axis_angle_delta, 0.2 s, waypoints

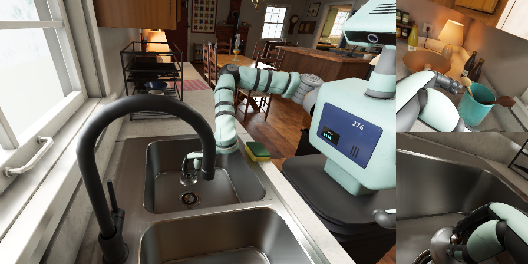R 557 -128 861, 26 22 -94, 65 -76 0, 13, tips 13 26 105, 20 53 105, 6 51 106. L 472 385 1223, 89 -2 -46, 3 -99 11, 81, tips 13 10 103, 18 -89 104, 3 -89 105. Camera 645 400 1355, -18 -85 -50, -98 19 4

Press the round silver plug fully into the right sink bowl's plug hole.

right position: -0.6 0.3 -2.4; rotation: -0.11 0.99 -0.01 0.3; gripper: 0.0; thumb: 0.1 1.1 -0.3; index: -0.1 -0.5 -0.1; middle: 0.0 -0.5 -0.2
left position: 0.0 0.0 0.0
